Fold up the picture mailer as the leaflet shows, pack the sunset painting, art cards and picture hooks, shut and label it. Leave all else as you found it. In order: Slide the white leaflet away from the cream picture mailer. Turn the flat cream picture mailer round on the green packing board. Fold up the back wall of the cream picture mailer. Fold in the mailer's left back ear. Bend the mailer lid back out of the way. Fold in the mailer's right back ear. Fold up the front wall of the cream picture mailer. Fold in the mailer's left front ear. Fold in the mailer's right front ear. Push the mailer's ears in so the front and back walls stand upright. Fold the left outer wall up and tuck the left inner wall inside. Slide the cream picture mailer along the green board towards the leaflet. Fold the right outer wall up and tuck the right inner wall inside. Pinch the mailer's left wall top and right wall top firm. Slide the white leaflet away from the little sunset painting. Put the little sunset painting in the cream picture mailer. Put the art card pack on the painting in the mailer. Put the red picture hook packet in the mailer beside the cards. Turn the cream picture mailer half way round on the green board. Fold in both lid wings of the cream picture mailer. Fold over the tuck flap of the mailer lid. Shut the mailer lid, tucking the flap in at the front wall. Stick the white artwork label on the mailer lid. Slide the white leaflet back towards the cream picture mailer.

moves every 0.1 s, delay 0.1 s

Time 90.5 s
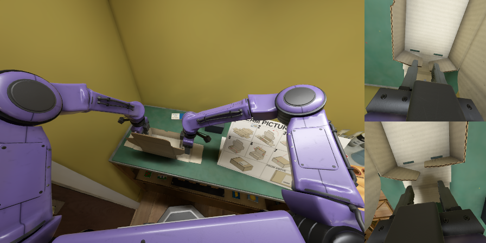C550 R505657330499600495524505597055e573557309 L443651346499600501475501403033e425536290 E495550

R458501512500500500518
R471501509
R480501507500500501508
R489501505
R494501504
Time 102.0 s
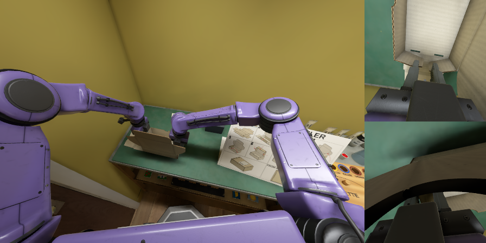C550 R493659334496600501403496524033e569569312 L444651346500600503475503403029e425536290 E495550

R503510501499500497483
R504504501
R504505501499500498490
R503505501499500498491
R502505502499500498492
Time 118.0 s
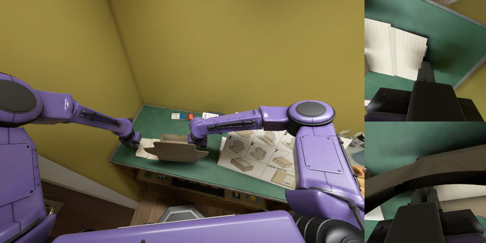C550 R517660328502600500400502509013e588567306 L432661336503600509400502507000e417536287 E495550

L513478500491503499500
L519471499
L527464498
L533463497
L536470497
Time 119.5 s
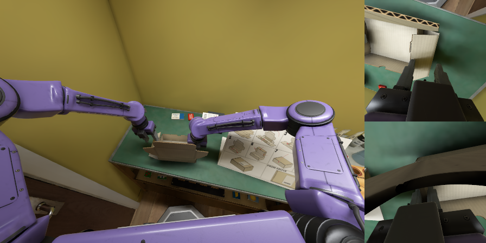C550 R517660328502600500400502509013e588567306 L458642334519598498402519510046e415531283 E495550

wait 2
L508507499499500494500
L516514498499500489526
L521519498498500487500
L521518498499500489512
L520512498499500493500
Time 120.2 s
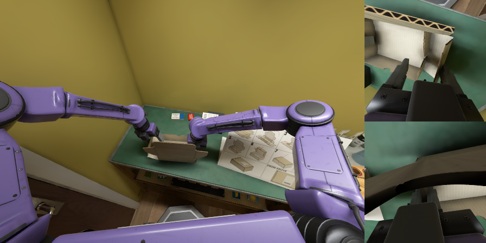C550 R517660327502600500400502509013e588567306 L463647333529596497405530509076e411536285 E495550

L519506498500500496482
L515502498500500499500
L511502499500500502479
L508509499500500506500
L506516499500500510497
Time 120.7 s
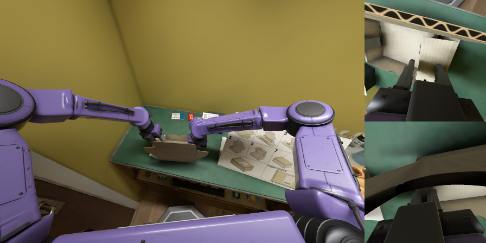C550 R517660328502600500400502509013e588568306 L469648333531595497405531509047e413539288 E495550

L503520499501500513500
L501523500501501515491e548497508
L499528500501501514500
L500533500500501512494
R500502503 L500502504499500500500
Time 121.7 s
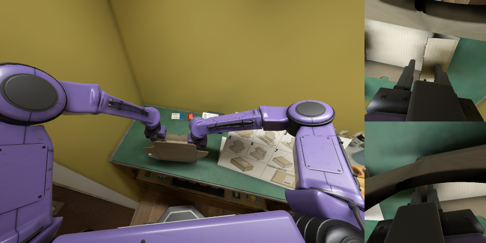C550 R517660328502600500400502509013e588567306 L468650334509600499401509509039e431533288 E495550

L500501500500500499500
L500501500500500499508
R499501501 L497495500
L492486500
L485473500500500501500
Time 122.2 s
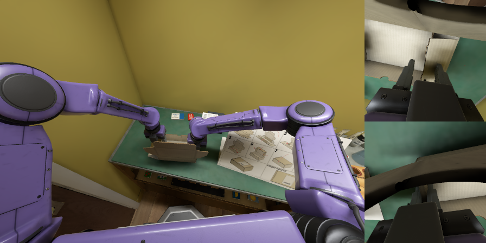C550 R517660328502600500400502509013e587567306 L467649334509600499401509510047e431533288 E495550

L479464501500500502493
L472464502500500503500
L466471503500500504487
R500501500 L460482504500500504500
L455492505500500504488
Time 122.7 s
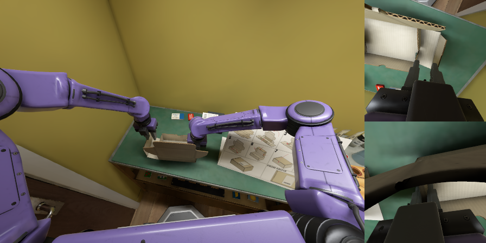C550 R517660328502600500400502509013e587567306 L456636334506600500401506509027e424525280 E495550

L452502505500500504500e484500495
L454508505500500503494e485503499
L464510504
L477508502500500502500
L489504501
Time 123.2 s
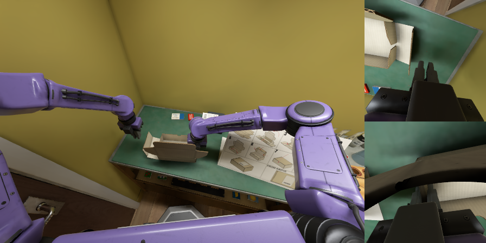C550 R517660328502600500400502509013e588568306 L438637336502600500400502510009e416525278 E495550

hold
hold
hold
R505501503499497500500 L506504492500496499500
R510501506499493500500 L513509483500491499500
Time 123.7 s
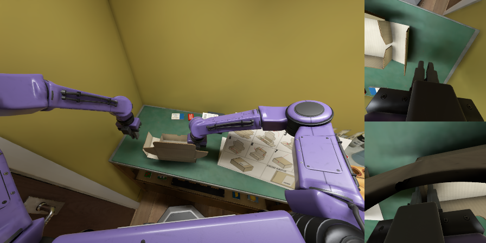C550 R517660328502600500400502509013e587568306 L436638336500600500400500509009e416526278 E495550

R516501511499488501500 L522514472500486498500
R520501513500484501500 L527516466500483498503
R523501515500482501500 L530519464500482498503
R521500514500482501500 L529522466500483497496
R516500512500487500500 L527530476501487495500
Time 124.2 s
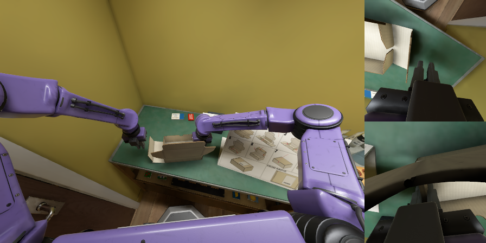C550 R524660333501600499401500488013e592569304 L446644324503600501401503487009e423522277 E495550

R510501508500492500500 L523537487501492494495
R504502504500496499500 L516535496501497494500
R501503502501498498500e499505501 L511527501
Re497504502 L510522503
R500503501500500498500 L511521503500500499500
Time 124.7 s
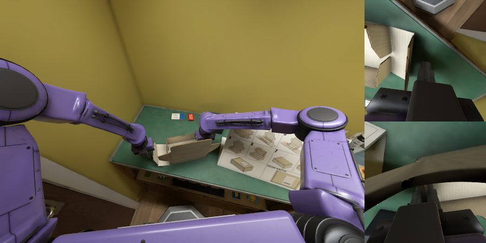C550 R528660335502600500402502478013e595570302 L455658319510599502403510478000e429528284 E495550

R500503500500500499500 L509516503
hold
L501502501
hold
hold
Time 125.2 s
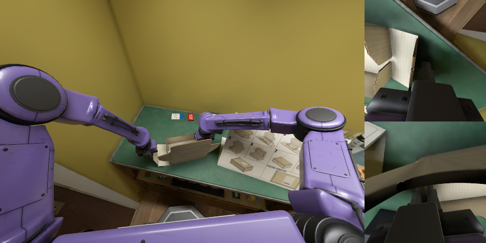C550 R527661335502600500402502478013e595570302 L457663320511599502403511478000e431533288 E495550

L506499504501500498500
L512498507501500496500
L517493508501500493500
L519488506502500492510
L519484505502500491507
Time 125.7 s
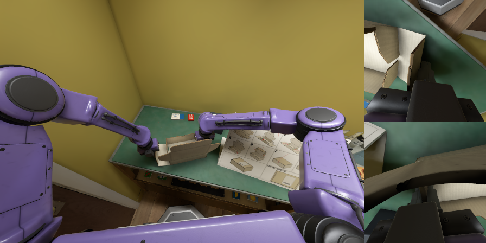C550 R527661335502600500402502478013e595570302 L461661322516599503404516478000e429533288 E495550

L523483506503500489504
L523486506503500488500
L521488506503500487518
L513486504503500487500
L507484502503500488507
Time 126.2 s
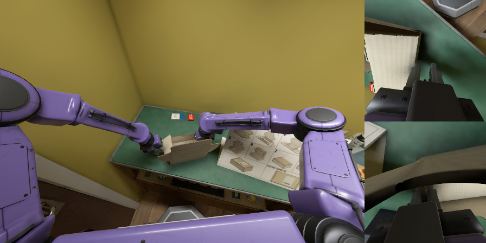C550 R527661335502600500402502478013e595570302 L469655323531595507408532480023e420533286 E495550

L506486501502500490500
L510491502501500493503
R499503500 L514496503
L516500504
L516501504499500502500
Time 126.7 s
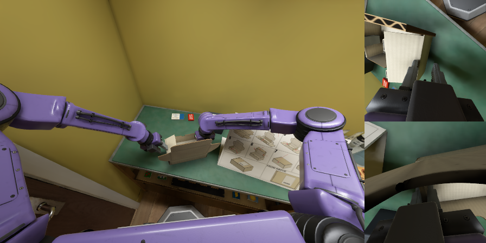C550 R528661336502600500402502478013e595570302 L474650324542590509412543480033e410535284 E495550

L513501504499499504500
L510500503
hold
hold
hold
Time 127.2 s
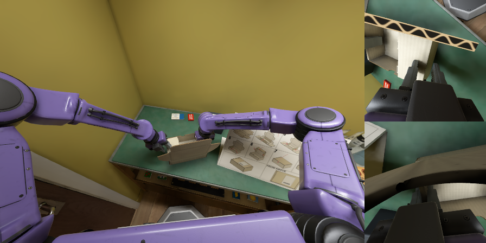C550 R527661336502600500402502478013e594570303 L478650326538592509411540479033e417534286 E495550

hold
hold
hold
L499502501
hold
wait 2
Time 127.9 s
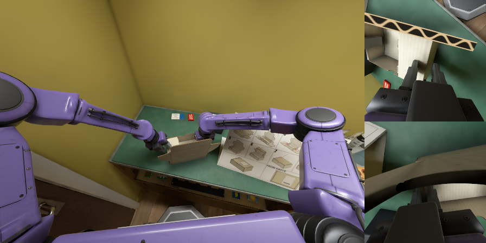C550 R527661336502600500402502478013e595570303 L478650326539592509411540479033e417534286 E495550

hold
hold
L504501502499500503500
L507503503499500506506
L508506503498501511500e543492502
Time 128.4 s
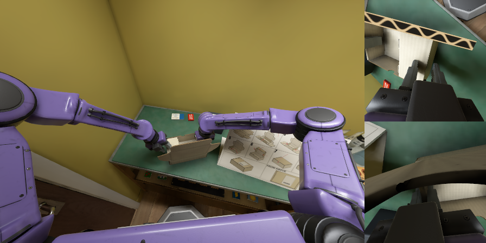C550 R528661336502600500402502478013e595570303 L478650326538592509410539479033e418534286 E495550

R500503499 L506510502497500514504
L502511501496500517500
L499512500496500518493
L497515500496500517500
L496519499496500515496
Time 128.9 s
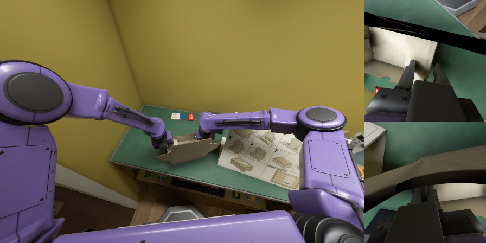C550 R527660336502600500402502478013e595570302 L480653326519598505404519478037e438531287 E495550

L496522499497500512500
L496522499498500510500
L496516499
L496509499499500503483
L493505499
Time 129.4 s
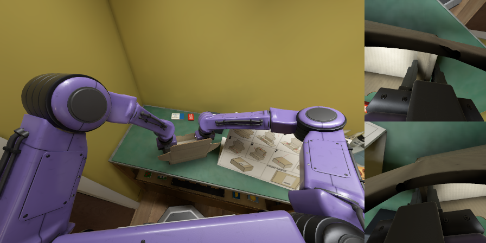C550 R527660336502600500402502478013e595570302 L479661326502600501402502478034e451536288 E495550

L492505499499500501490
L493505499499500503490
L495505499499500503491
L496505500499500503492
L496505500499500502493
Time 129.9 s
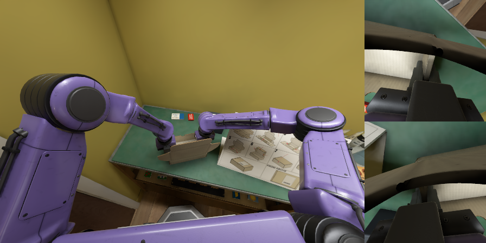C550 R527660336502600500402502478013e595570303 L478661326502600501402503478015e450535288 E495550

L496505500499500502493
L497506500
L497508500
L497510500
L497513500
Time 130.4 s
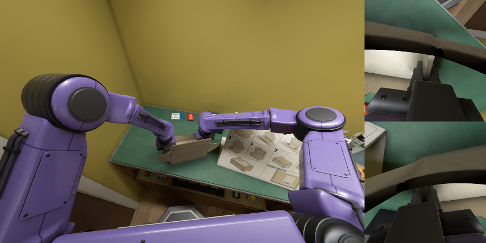C550 R527660336502600500402502478013e595570303 L478661326502600501402502479014e451536289 E495550

L497515500
L497518500
L497520500
L497521500
hold
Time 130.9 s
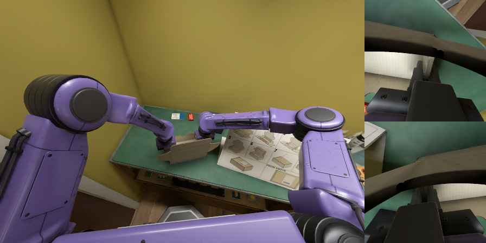C550 R527660337502600500402502478013e594571304 L478661327502600502402502479014e451536290 E495550

hold
hold
hold
L498515499499499500504
hold
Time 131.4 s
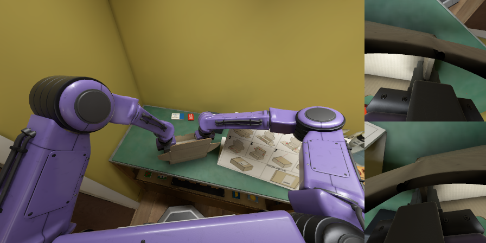C550 R527660336502600500402502479013e594570303 L478662327501600501402501479013e452537290 E495550

hold
L498513499498500500504
hold
hold
hold
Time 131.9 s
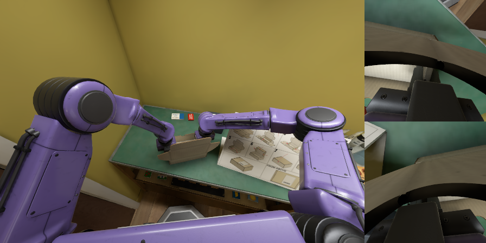C550 R527660336502600500402502478013e595570303 L478664326500600501402500479013e452538290 E495550

hold
hold
R500501500 L498504499500499500490
R499500499 L497499499500500500500
R494500494500503499500 L491498498500502500500
R486500486500506499500 L483498496500506499500
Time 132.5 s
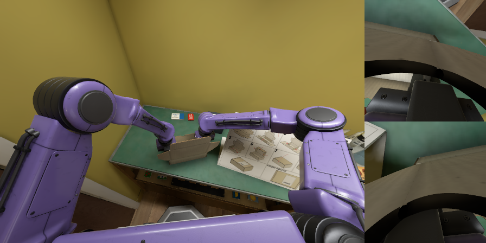C550 R527660335502600500402502478013e595570302 L478663326500600501402500478013e452537289 E495550

R478500477500511499500 L474499495500510499500
R471500471500513499500 L467499494500513499500
R468500468500515499500 L464500494500514500500
R468501469500514499500e477495510 L466500494499514500500
R475501475500511499500 L474500495499511500500
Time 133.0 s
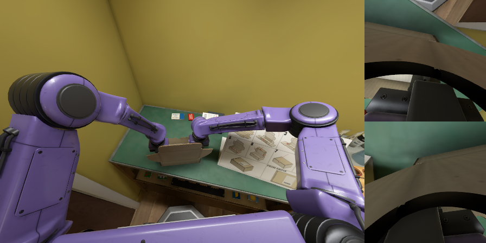C550 R518660326502600500400502493013e589567305 L468663324500600501400501493013e444535289 E495550

R484501483500508500500 L483499496499507500500
R493499493500504501500 L492497498
R499498499501502502513 L498495499500501500513
R501498502501501502500
L502498499
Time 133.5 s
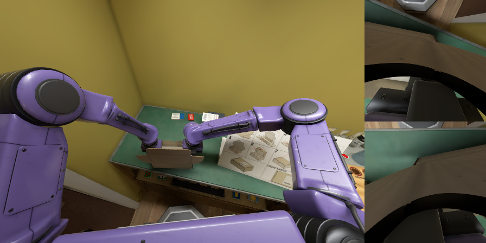C550 R511660320501600499400501504026e584567307 L460663322500600500400500504026e438534289 E495550

hold
R500498500 L500497500
R500485500 L500483500
R500471500 L500466500
R500463500e507481494 L500456500
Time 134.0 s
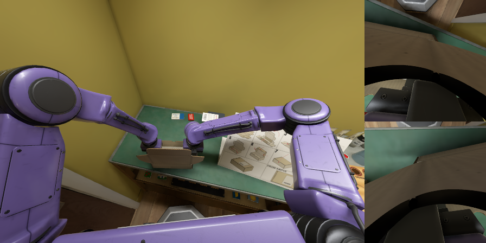C550 R511658320500600500400500504026e585566306 L461661322501600500400501504026e438532287 E495550

R500465499e507484494 L500457499
R500477499 L500471499
R499489500500500500474 L501486500499500500474
R499499501 L501498501
R500504501 L500504501
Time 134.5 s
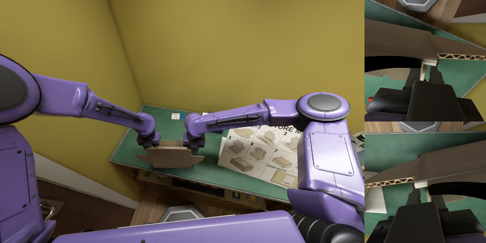C550 R511646320500600500400500505017e587560305 L461646322501600501400501504011e433523280 E495550

R500508501 L500507500500500500500
R500510499 L500509499
R500510499 L500510499
R500509500 L500510500
R500509501 L500509500
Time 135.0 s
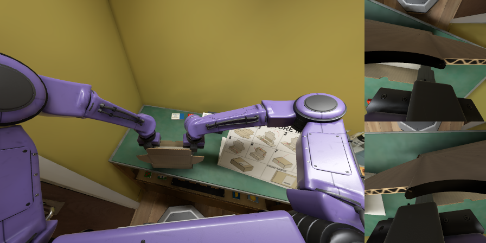C550 R511648320500600500400500505000e587561305 L461648322501600500400501504000e433525282 E495550

R500512501 L500511501
R501512501499500499500 L499512501
hold
hold
hold
